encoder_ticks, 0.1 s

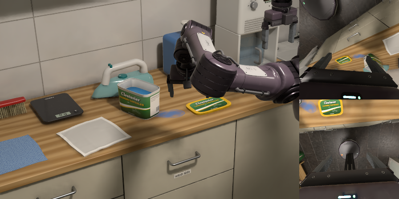R joints 145 18 -103 103 -84 52 173, 374 -25 337, 0 0 -100, 0 -100 0, 110. L joints 35 115 -21 130 -62 28 94, 389 337 221, 31 -27 -91, 61 79 -2, 110. Torso joints 738. Camera -898 1157 958, 80 -41 -45, -47 -88 -3
3700,2248,881,3225,1096,2640,4014,110,2449,3352,1811,3530,1344,2370,3116,110,738

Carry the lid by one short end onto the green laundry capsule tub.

3700,2248,880,3225,1096,2640,4013,110,2521,3362,1687,3578,1475,2316,2924,110,739
